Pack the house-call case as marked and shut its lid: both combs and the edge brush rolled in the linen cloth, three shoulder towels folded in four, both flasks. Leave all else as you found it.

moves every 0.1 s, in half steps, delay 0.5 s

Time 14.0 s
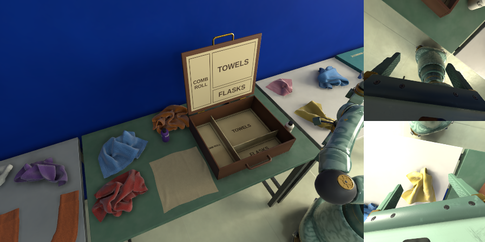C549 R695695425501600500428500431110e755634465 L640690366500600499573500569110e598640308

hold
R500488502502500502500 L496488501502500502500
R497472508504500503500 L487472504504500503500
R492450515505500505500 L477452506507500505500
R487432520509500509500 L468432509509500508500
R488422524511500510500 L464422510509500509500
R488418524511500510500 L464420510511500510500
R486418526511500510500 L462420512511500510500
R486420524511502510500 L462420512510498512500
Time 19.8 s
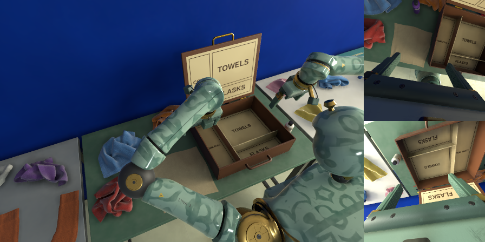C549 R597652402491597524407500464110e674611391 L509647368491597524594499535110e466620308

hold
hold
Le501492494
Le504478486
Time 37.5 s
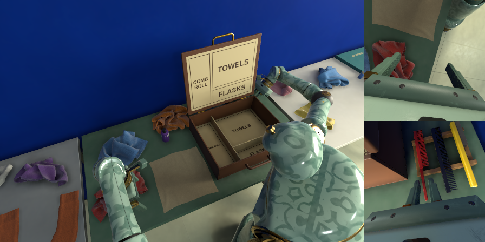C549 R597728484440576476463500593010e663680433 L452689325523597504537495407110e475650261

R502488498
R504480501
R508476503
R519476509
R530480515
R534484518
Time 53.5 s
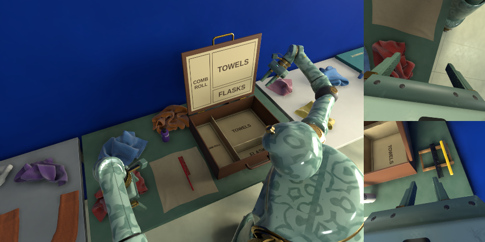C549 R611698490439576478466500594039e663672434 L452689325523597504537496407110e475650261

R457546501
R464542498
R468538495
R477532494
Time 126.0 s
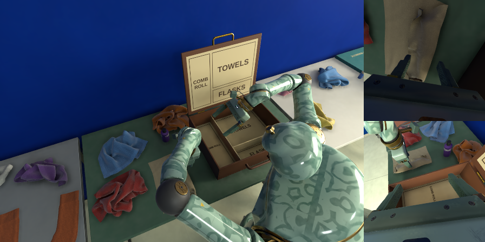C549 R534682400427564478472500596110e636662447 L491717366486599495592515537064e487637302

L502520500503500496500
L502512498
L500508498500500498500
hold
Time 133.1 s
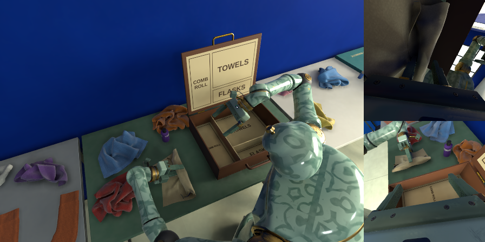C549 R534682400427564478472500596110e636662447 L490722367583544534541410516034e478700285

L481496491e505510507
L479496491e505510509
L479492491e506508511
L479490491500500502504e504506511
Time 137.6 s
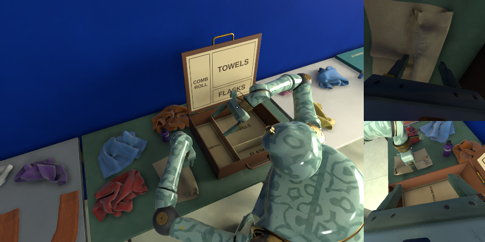C549 R534682400427564478472500596110e635662447 L492726371500600500593500537072e478684301

hold
L502498500500500500496
L504498501
L506498501500500500496
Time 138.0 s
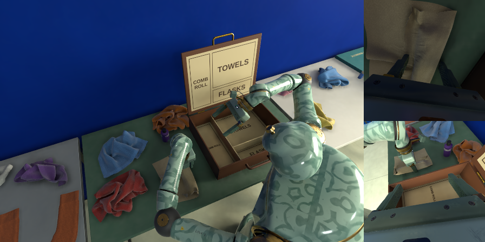C549 R534682400427564478472500596110e636662447 L492729371500600501593500537072e479687301

L506498503
L506498503500500500496
L506498501
L506498501500500500496
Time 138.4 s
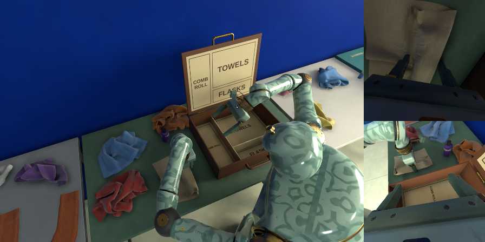C549 R534682400427564478472500596110e636662447 L492729371500600501593500537068e479687301

L506498501
L506500501500500500496
L506500501
L506498501500500500496
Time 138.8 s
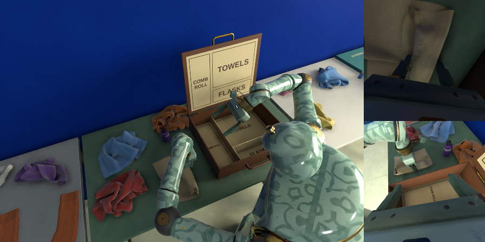C549 R534682400427564478472500596110e636662447 L493729371500600500593500537060e479687301

L506498501
L506498501500500500496
L504500501
L502500500500500500496
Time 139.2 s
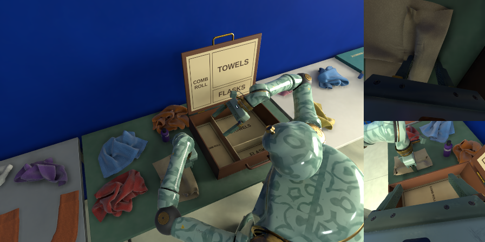C549 R534682400427564478472500596110e636662447 L494729372500600500593500537052e480687302

hold
L502498500500500500496
hold
L500498500500500500496
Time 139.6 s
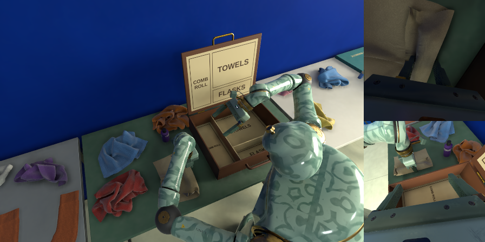C549 R534682400427564478472500596110e636662447 L495729372500600500593500537044e480687302

hold
L500500498500500500496
hold
L502500498500500500496
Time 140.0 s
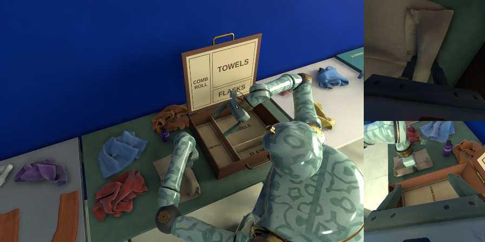C549 R534682400427564478472500596110e636662447 L495729372500600500593500537037e480687303

hold
L500498500502500500496
hold
hold
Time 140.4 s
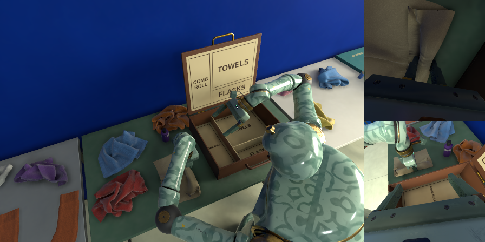C549 R534682400427564478472500596110e636662447 L495729372500600500593500537029e480686303

hold
hold
hold
hold
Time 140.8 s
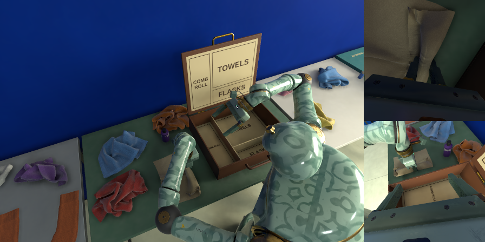C549 R534682400427564478472500596110e636662447 L495729372500600501593499537026e480687302

L502498498500500500516
hold
hold
L500500500
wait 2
L500484498
L500468498
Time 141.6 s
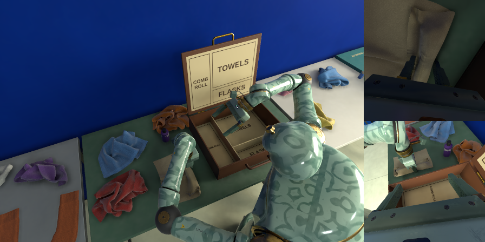C549 R534682400427564478472500596110e636662447 L495729372500600501593499537042e480687302

L500456498
L498456500
L492470501502500502500
L483488503506500503497
L467498505508500503500
L452500509508500503500e499522492
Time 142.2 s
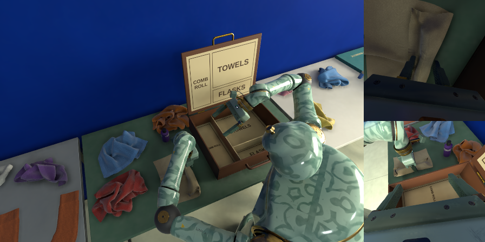C549 R534682400427564478472500596110e636662447 L495726372500600501593499537042e479684302

L435502512508500503500
L423502514508500503496
L408502516508500503500
L402504519507500505500
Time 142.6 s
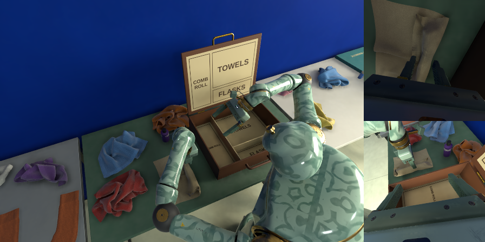C549 R534682400427564478472500596110e636662447 L493720372499600503593500537039e479680302

L412504516507500505500
L435504512506500503500
L465500506504500503500
L489500502
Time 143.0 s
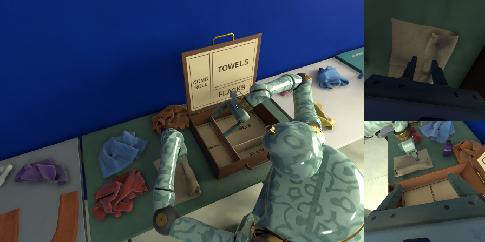C549 R534682400427564478472500596110e636662447 L480720375498600508593499537035e479684301

hold
hold
L498506502
L498516502
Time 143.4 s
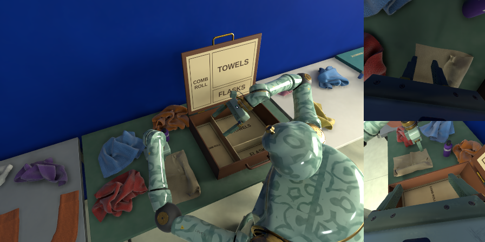C549 R534682400427564478472500596110e636662447 L461721378496599512593499537035e480685304

L497526504
L497530504
L500528502
L500522500
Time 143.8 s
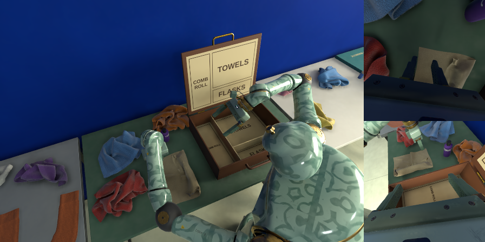C549 R534682400427564478472500596110e636662447 L460721379495599513593500537035e480685304

L500514498
L500508498
hold
hold
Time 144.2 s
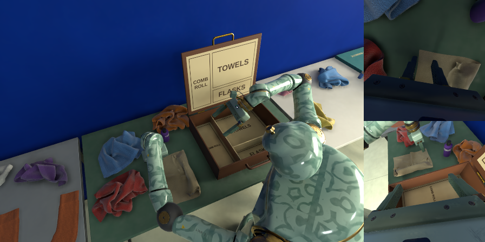C549 R534682400427564478472500596110e636662447 L459726380495599513593500537035e481688305

L500506498500500500494
hold
hold
hold
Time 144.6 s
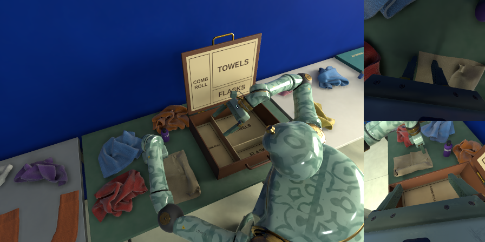C549 R534682400427564478472500596110e636662447 L459729380495599514593500537035e482689304

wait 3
L500506498498500502497
L500506498498500502496
hold
L498506498500500500497
hold
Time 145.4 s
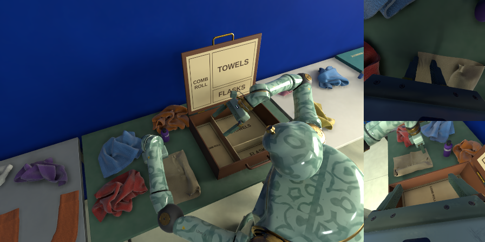C549 R534682400427564478472500596110e636662447 L459729380495599514593499537029e481690304

hold
L500506498500500502495
hold
hold
